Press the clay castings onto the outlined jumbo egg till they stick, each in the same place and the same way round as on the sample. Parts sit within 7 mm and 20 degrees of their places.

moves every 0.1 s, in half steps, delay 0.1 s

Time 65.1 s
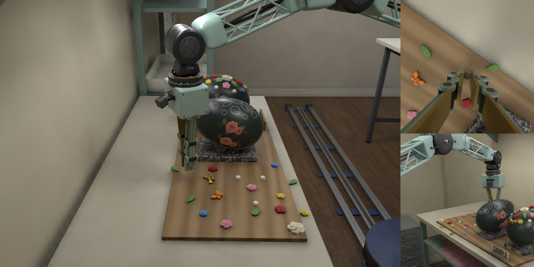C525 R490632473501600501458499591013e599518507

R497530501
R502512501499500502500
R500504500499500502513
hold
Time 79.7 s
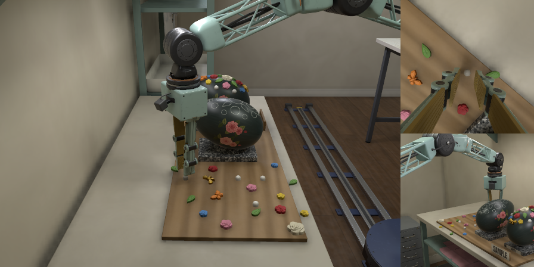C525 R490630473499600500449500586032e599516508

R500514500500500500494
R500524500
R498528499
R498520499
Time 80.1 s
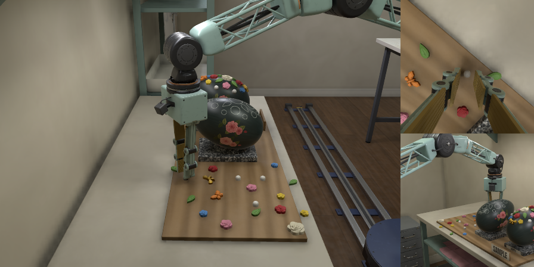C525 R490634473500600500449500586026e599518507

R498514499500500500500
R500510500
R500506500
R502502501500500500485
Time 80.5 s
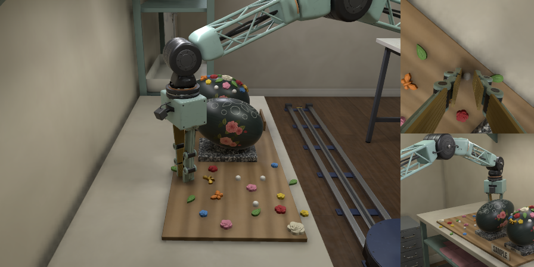C525 R490636473500600500449500586026e598520507

hold
hold
hold
R500496500
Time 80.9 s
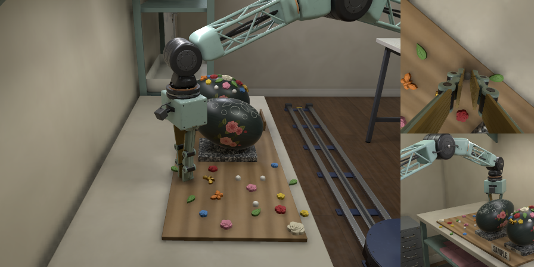C525 R490636473500600500449500586014e598519507

R501482498500500500495
R503462499502500501500
R514440504505500503500
R530424508513502505500
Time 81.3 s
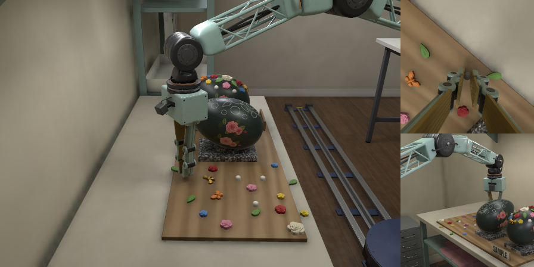C525 R491629473499600501449498586014e601513507

R550422513521502508500
R563432518526504511500
R571440521532504512500
R574440520536504514500
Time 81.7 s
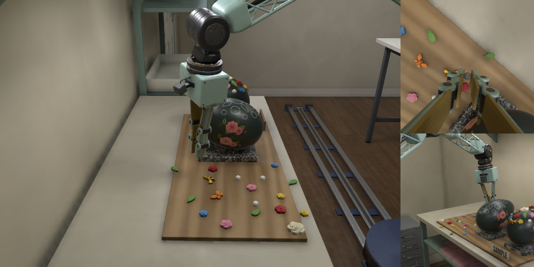C525 R505613477488597519453477585013e614488502

R572446519538506515500
R571450521539506513500
R573452522539506513500
R575452525539506516500
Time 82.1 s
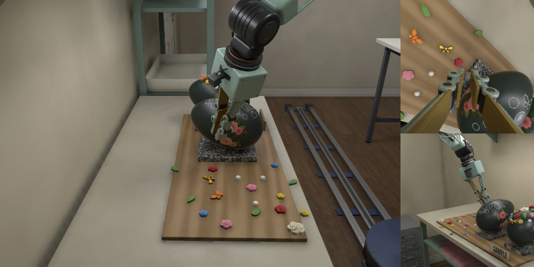C525 R519603481479589540459455579013e629471494

R578454529537506517500
R578458534534506513500
R566470541529506510500
R548486544521506508500
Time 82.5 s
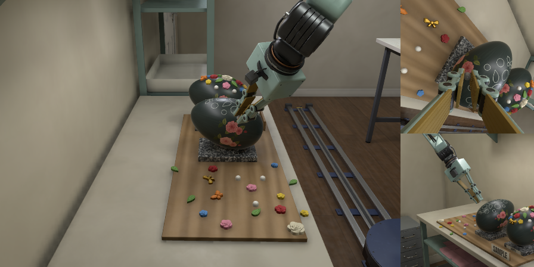C525 R535594488470575559468434568013e641461488

R525504537512506503500
R505514526507504500500
R496514514
hold
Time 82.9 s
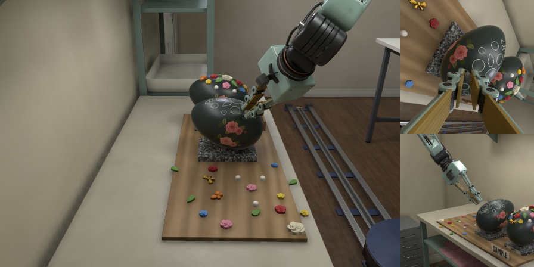C525 R538596494470571564470429564013e641462488

hold
R499506506
R497512512
R495512513
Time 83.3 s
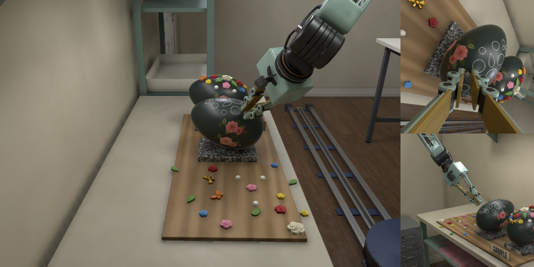C525 R538597495470571564470429564013e640462489

R495508509500500500490
R497506505
R500506504
R500504504
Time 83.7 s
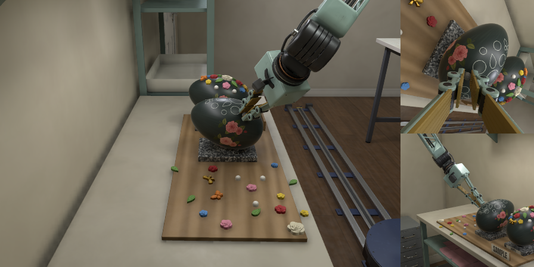C525 R537599497470571564470429564013e639463489

R498504503
R497504505
hold
R497506505
hold
hold
hold
hold
R496506507
R495508509
hold
R495510509
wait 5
R494512510
R493512512
hold
R493514512
hold
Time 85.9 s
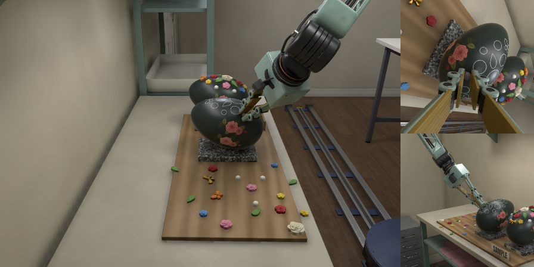C525 R537599497470571564470429564013e639463489

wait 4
R494510510
R496506507
R497504505
R498502503500500500510
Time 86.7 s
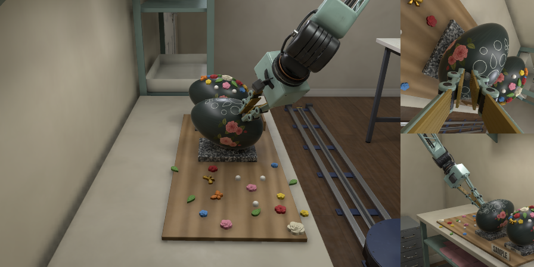C525 R537599497470571564470429564013e639463489

R498502503500500500505
hold
hold
hold
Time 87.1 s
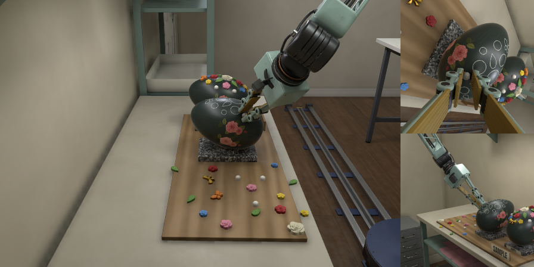C525 R537599497470571564470429564019e639463489

hold
hold
hold
R500500500
R501498498
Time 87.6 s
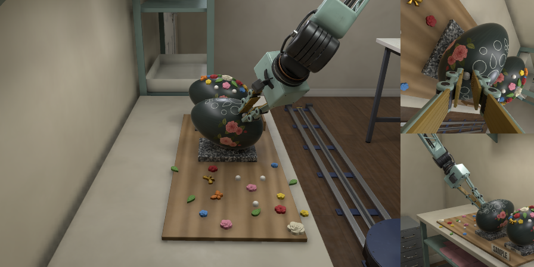C525 R537599497470571564470429564019e639463489

R502496497500500500505
R502496497
R502498497
R501498498
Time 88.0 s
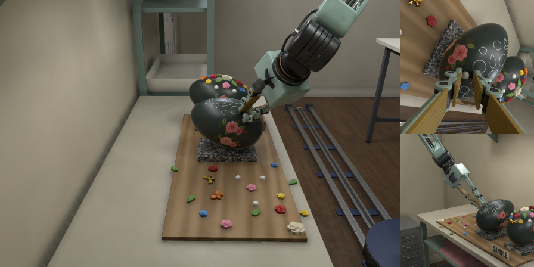C525 R537599497470571564470429564024e640463489

hold
hold
hold
hold
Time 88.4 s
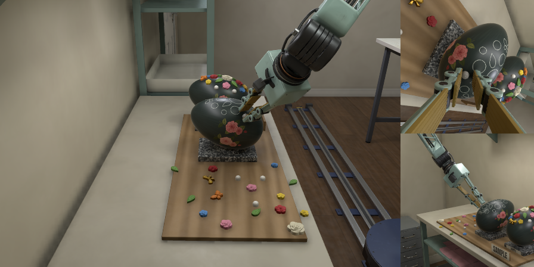C525 R537599497470571564470429564024e640463489

hold
R499502502
R498504503500500500487
hold
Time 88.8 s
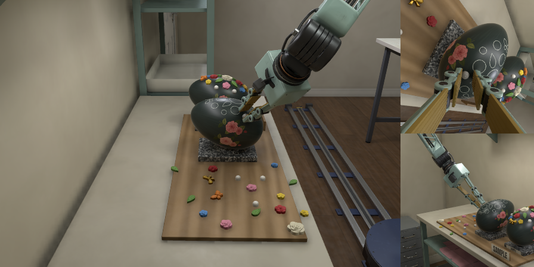C525 R537599497470571564470429564024e639463489

hold
hold
R500500500500500500495
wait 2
R501498498
R502496497
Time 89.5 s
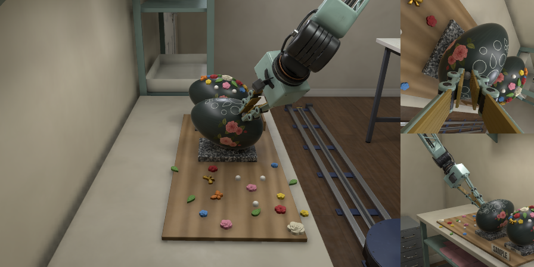C525 R537599497470571564470429564014e639463489

R501494494
R501494494
R502496497
hold
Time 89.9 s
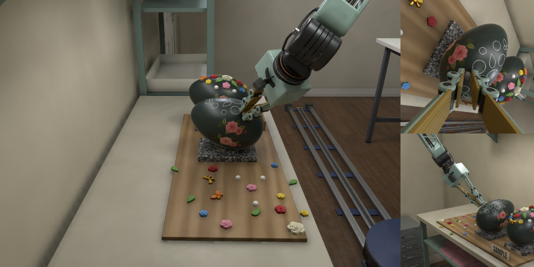C525 R537598496470571564470429564014e640462489

hold
R499504502
R500506504
R500506504
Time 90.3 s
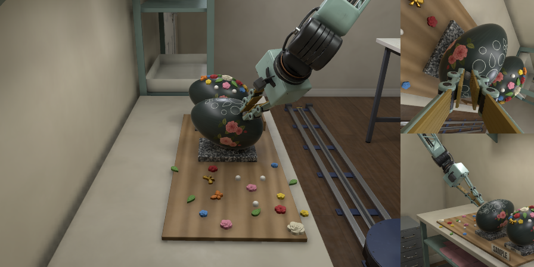C525 R537598496470571564470429564014e640463489

R500502504
R499502502
R499502502
R499502502
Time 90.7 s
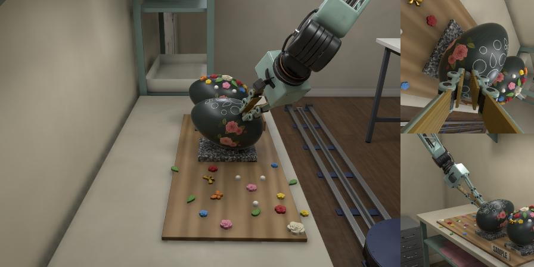C525 R537599497470571564470429564014e640463489

hold
R499502502
R499502502
R498502503
R498504503
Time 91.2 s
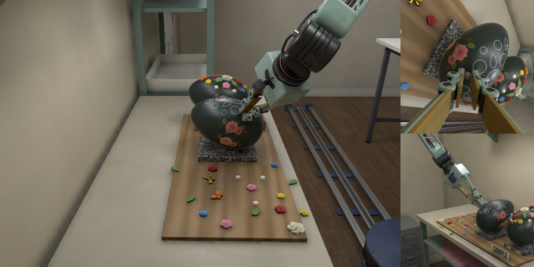C525 R537599497470571564470429564014e639463489

hold
hold
R497506505
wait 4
R498504503
R499502502
R500500500
R500498500
hold
hold
hold
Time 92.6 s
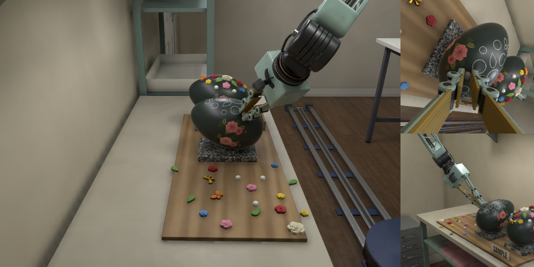C525 R537599497470571564470429564014e639463489

R501500498
hold
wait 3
R502496497
R503492495500500500490
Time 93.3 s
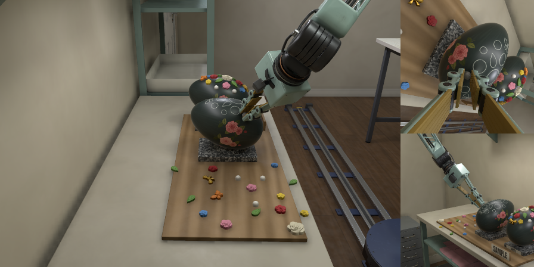C525 R537599497470571564470429564014e640463489

hold
hold
R498502499
hold
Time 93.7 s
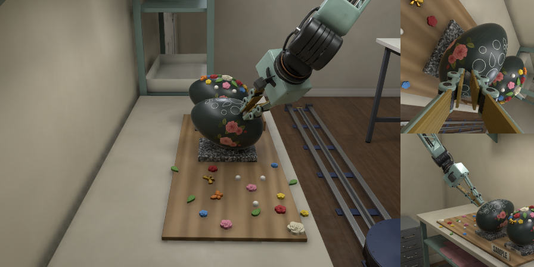C525 R538598496470571564470429564013e640462489

hold
hold
R499502502
R498504503
R499506506
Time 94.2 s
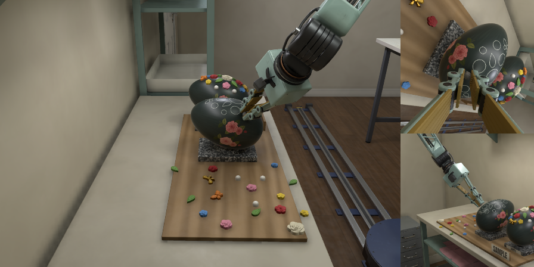C525 R537598496470571564470429564013e640463489

R500504504
R498504503
hold
R498504503
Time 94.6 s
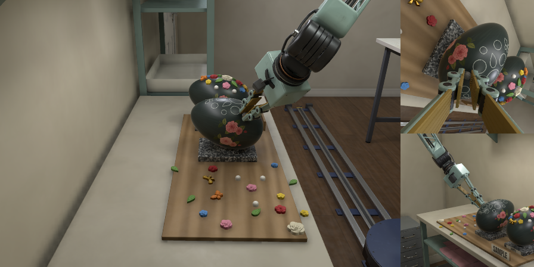C525 R537599497470571564470429564013e639463489

R497506505
R496508507
R495510509
hold
R496512511
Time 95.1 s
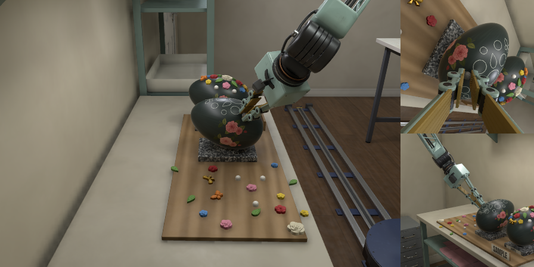C525 R537599497470570564470429564013e639463489

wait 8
R496512511
hold
hold
R499502502500500500500
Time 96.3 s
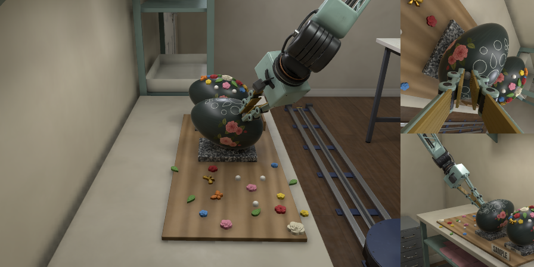C525 R537599497470571564470429564013e639463489

hold
hold
R498502503
R500500500
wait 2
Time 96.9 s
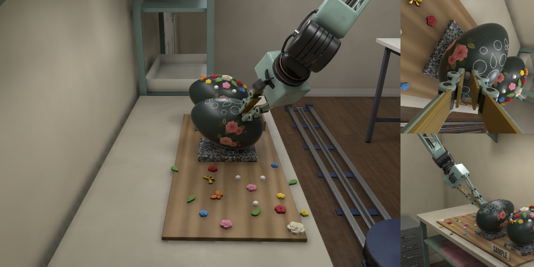C525 R537599497470571564470429564013e639463489

hold
R500500500500500500510
R500500500500500500506
hold
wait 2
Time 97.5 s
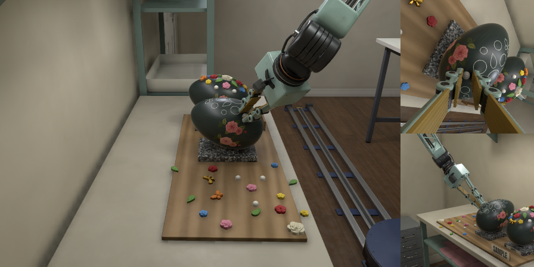C525 R537599497470571564470429564020e640463489

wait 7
R499500502
hold
hold
hold
